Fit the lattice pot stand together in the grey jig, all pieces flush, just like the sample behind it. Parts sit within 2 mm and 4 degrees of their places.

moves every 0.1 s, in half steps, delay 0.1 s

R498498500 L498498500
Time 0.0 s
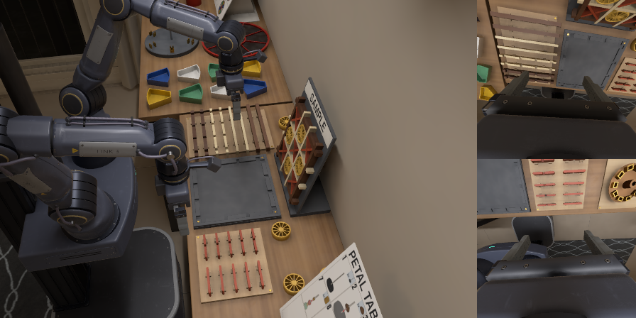C546 R461711413500600500517500402110e386633398 L490714515500600500517500401110e417640539

B503495498
B509484493
B515472488
B518467486
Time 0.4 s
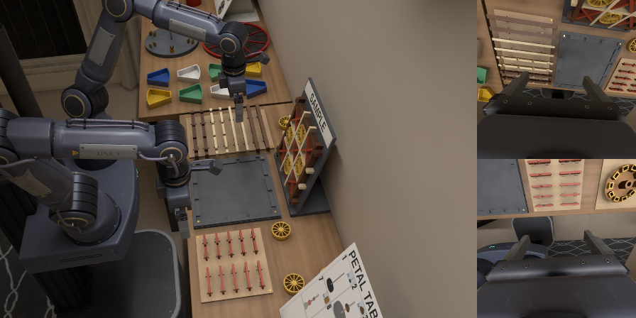C546 R463710409500600500516500401110e388633396 L494714510500600499516499401110e420640536

B516471488
R496498502 L496498502 B510482492
hold
hold
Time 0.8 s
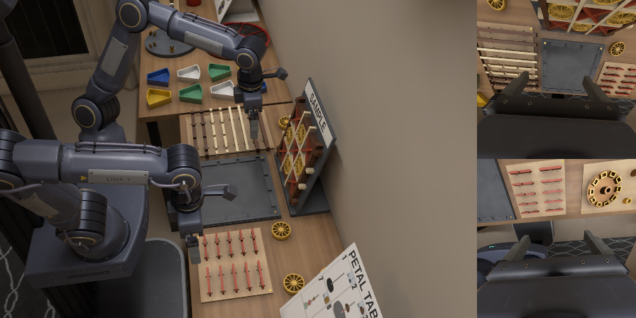C546 R469711395499600500513501401110e393633385 L503714496499600500513500401110e430640524

hold
hold
hold
hold
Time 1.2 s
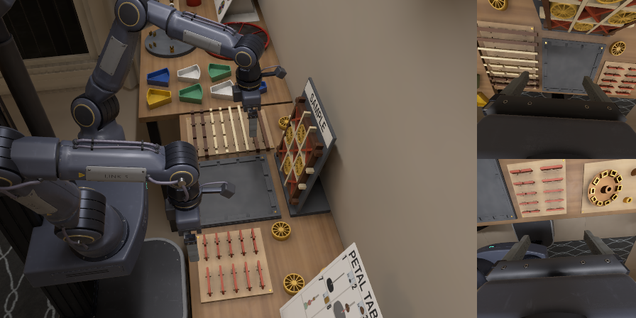C546 R468711396500600500513500401110e393633385 L502714497499600500513500401110e430640524

hold
L487508511500510500460
L474520522500522500460
L467528531500530500460
